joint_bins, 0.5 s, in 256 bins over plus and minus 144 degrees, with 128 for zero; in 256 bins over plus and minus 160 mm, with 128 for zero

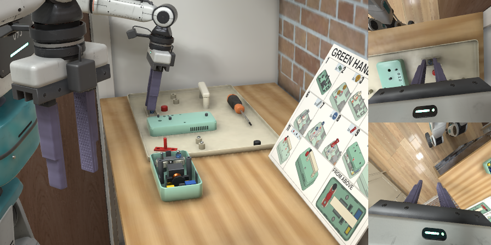R joints 148 74 -123 123 -65 102 -101, 323 -330 237, 0 0 -100, 52 85 0, 49. L joints 105 89 -116 94 94 -91 19, 318 529 32, -20 -5 -98, -25 97 0, 24. Torso joints 380. Base. Camera 529 -1031 574, -7 93 -36, 100 6 -3

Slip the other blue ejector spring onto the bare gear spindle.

128 128 128 128 128 128 128 97 125 122 127 121 132 127 126 47 128 128 128 128
